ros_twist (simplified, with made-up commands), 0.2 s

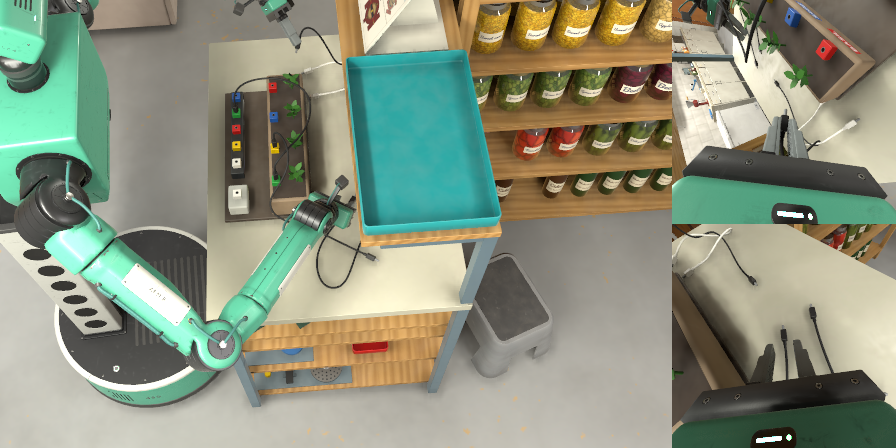R 651 -76 68, 43 55 -71, 79 -62 0, 28. L 591 363 197, 41 -65 -64, -18 63 -75, 11. Base. Camera 512 -987 1649, 6 47 -88, 99 -15 -1

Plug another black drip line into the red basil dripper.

right_twist: {linear: {x: 0.000, y: 0.000, z: 0.000}, angular: {x: 0.00, y: 0.00, z: 0.00}}
right_gripper: {position: 0.028}
left_twist: {linear: {x: -0.146, y: 0.100, z: 0.080}, angular: {x: 0.87, y: -0.88, z: -0.25}}
left_gripper: {position: 0.000}
cmd_vel: {linear: {x: 0.000, y: 0.000}, angular: {z: 0.00}}
